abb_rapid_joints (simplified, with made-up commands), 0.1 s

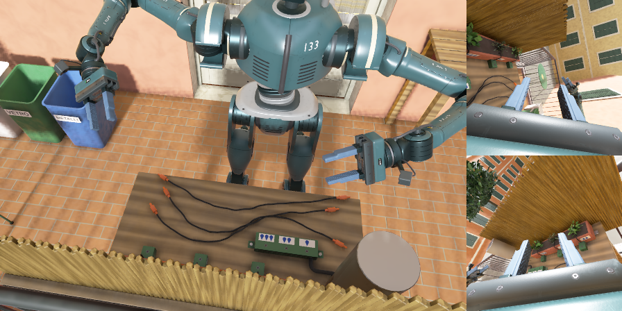R joints 78 124 -78 123 -29 29 -23, 378 -438 410, 87 39 -30, 17 -82 -55, 50. L joints 59 74 -59 123 -37 27 1, 433 125 389, 34 -93 -16, -41 -30 86, 50. Torso joints 487. Base. Camera 880 -37 1043, -57 -8 -82, -14 99 0
T_ROB_R: MoveAbsJ [78.3,124.0,-77.7,123.2,-29.1,28.7,-22.9], v10, fine, tool0;
T_ROB_R: g_MoveTo 49.7;
T_ROB_L: MoveAbsJ [58.9,74.0,-59.4,123.3,-37.5,26.8,0.7], v10, fine, tool0;
T_ROB_L: g_MoveTo 50.1;
Set_torso [487.3];
Set_base [0.0,0.0,0.0];

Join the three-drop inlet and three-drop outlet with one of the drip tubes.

T_ROB_R: MoveAbsJ [73.4,123.2,-83.8,128.5,-29.6,11.4,-19.4], v300, fine, tool0;
T_ROB_L: MoveAbsJ [56.7,74.5,-67.5,127.4,-41.5,9.6,7.0], v400, fine, tool0;
Set_base [-0.1,-0.1,0.0];
